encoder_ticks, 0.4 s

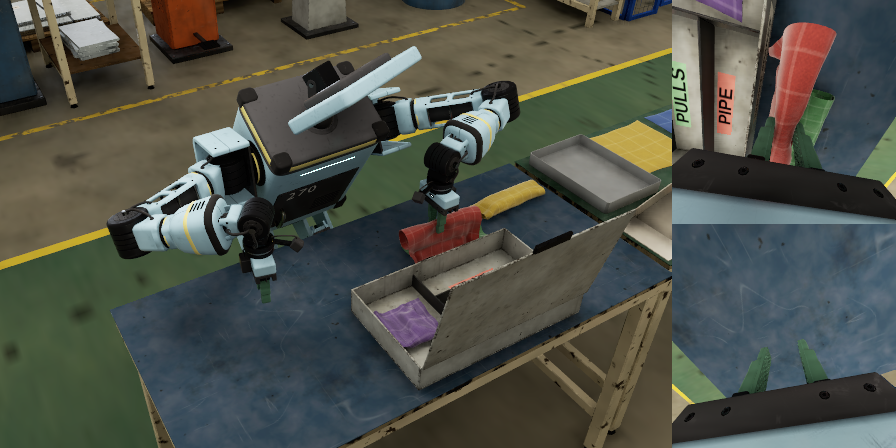R joints 128 68 -78 118 101 -105 -23, 432 -334 171, 0 0 -100, 97 -26 0, 39. L joints 146 48 -106 127 105 -83 -16, 406 195 127, 0 1 -100, -100 3 0, 25. Torso joints 340. Base. Camera 1538 -817 1272, -68 42 -61, 53 85 -1
3506,2820,1161,3391,3197,859,1783,39,3710,2598,845,3488,3239,1099,1860,25,340,0,0,2048

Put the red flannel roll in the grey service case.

3508,2820,1162,3391,3198,857,1783,39,3720,2653,826,3488,3228,1088,1808,15,340,0,0,2048
